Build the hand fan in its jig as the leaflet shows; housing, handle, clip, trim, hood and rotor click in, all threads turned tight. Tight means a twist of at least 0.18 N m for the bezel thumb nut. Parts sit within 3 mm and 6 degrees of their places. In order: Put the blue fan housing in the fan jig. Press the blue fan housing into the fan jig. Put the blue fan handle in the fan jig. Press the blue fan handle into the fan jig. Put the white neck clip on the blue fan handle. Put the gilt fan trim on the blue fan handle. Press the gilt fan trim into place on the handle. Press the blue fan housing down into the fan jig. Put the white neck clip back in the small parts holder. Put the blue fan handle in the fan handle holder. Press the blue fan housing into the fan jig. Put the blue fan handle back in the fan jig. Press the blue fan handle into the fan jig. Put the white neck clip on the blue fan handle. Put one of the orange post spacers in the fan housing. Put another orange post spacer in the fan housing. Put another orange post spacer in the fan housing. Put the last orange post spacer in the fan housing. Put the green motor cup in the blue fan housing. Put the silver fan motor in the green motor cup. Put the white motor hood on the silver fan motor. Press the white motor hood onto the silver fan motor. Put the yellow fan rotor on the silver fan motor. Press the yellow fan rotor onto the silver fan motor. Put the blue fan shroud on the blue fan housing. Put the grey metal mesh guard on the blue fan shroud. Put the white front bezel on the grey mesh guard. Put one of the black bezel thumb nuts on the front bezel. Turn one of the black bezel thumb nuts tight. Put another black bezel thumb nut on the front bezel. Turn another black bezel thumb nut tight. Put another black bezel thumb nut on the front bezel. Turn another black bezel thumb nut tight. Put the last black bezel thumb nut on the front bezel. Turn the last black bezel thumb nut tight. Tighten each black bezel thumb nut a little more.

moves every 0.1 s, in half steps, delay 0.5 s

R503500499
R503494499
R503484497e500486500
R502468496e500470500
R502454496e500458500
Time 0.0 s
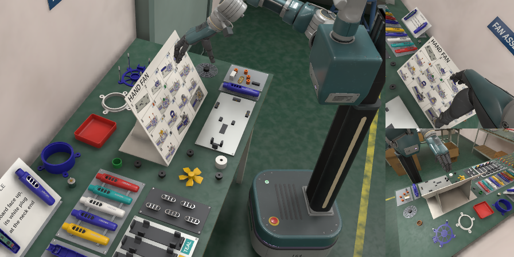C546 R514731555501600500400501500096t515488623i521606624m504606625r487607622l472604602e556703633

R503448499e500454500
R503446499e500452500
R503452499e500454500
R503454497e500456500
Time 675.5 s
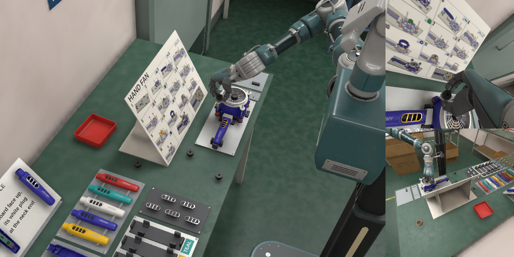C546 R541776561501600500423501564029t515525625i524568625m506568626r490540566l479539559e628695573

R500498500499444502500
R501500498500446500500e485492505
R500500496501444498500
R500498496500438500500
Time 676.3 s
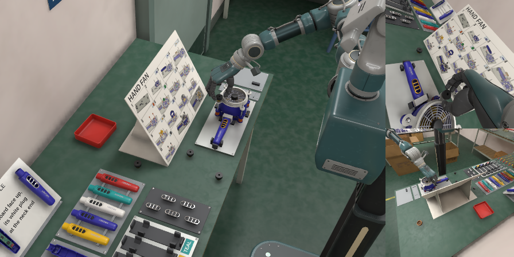C546 R540776562500600501403501474029t515525625i524568625m506568626r490540566l479539559e636692572

R500500496500390500500
R500498496500388500500
R502498496501388498500
R502498496501388498500e399508482
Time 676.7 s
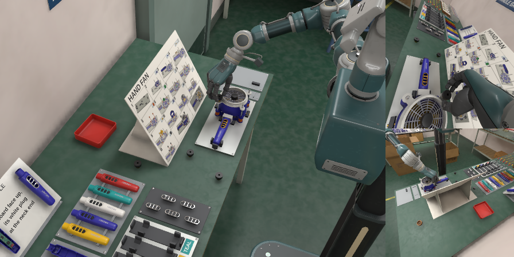C546 R540776561500600501426501433029t515525625i524568625m506568626r490540566l479539559e630694573

R502500496501388498500
R501498498503390499500e419492477
R503500499503398499500
R502498501503408499500e447490482
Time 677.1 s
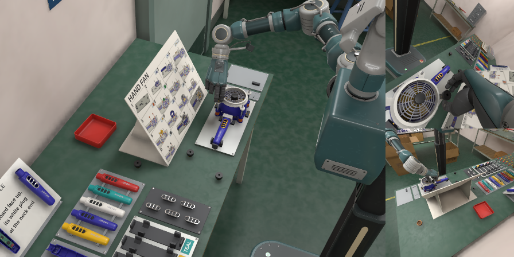C546 R540776561500600500494500400029t515525625i524568625m506568626r490540566l479539559e614698573

R503502499503428499500
R501502498503452499500
R503502499503476499500
R501500498
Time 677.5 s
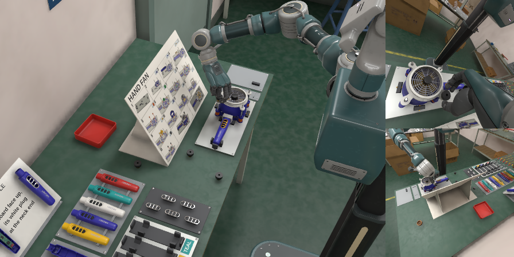C546 R540776561500600499566500425029t515525625i524568625m506568626r490541566l479539559e596698569

R501500498500498500500
hold
hold
Rt500504500i500497500m500496500
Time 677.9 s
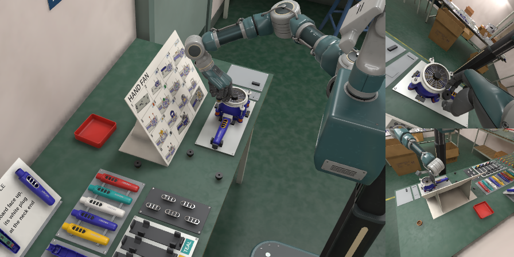C546 R540777561501600500592500462029t515525625i524568625m506568626r490540566l479539559e589697567

Rt500506500i500495500m500494500
Ri500495500m500494500
Rt500505500i500495500m500494500
Rt500501500i500499500m500498499
Rt500507498i499497499m500496498r500500499
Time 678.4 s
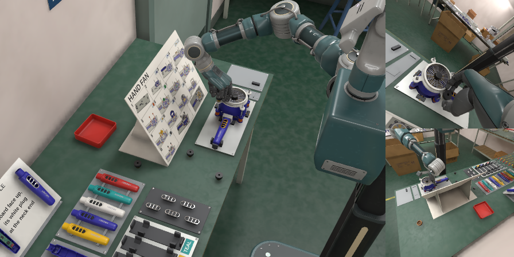C546 R540777561501600500593499464029t515525625i524568625m506568626r490540566l479539559e588697566

Rt501513496i499495498m500494497r500500497l500500497
Rt501516495i499493498m500492497l501500497
R502498496502502501500i499493498r500500497
R502498496502516501500m500491497r500500497l501501498
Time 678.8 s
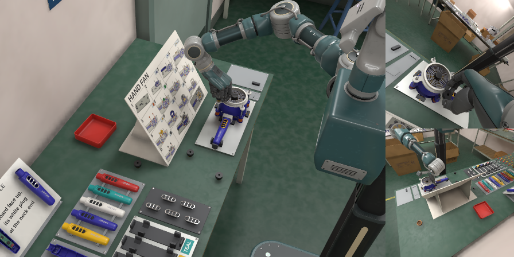C546 R540777561501600500593499463020t515528625i524563626m506563627r490540566l479539559e588697566

R501498498500534500500l501500498
R501498498499558502500m500491496r500500497l500500498e517502507
R501498498499580502500r500500497l500500498
R501498498499598502500
R501498498500606500500r500501497l500501498
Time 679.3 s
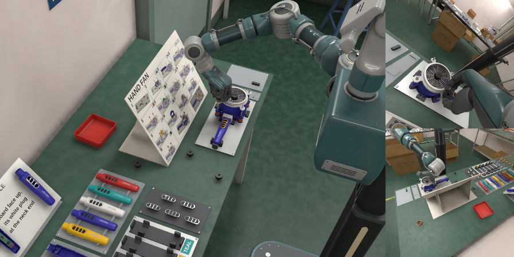C546 R540777561501600500593500463018t516530624i524563625m506563626r490540563l479539557e588697566

R501498498500610500500e576498521
R501498498502610501500
R503498499501610503500r499501499l500501499
R503498499501610503500e595486512
